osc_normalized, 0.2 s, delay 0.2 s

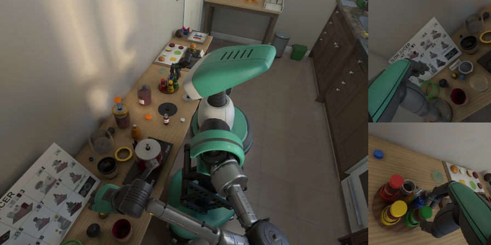R 247 -632 98, 0 0 -100, 65 -76 0, 31, tips 15 23 124, 24 69 126, 7 69 125, -10 43 57, -22 42 51. L 345 391 355, 0 0 -100, -94 34 0, 96, tips 15 12 123, 21 -106 124, 4 -106 125, -13 -107 122, -28 -104 102. Base. Camera 165 607 996, 0 -66 -75, -100 -5 6

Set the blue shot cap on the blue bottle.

[0.000, 0.000, 0.000, 0.000, 0.000, 0.000, 0.21, 0.000, 0.000, 0.000, 0.000, 0.000, 0.000, 0.000, 0.000, 0.000, 0.000, 0.000, 0.000, -0.007, 0.006, -0.002, 0.000, 0.000, 0.000, 0.000, 0.000, 0.000, -1.00, 0.000, 0.000, 0.000, 0.000, 0.000, 0.000, 0.000, 0.000, 0.000, 0.000, 0.000, 0.000, 0.000, 0.000, 0.000, 0.000, 0.000, 0.000]
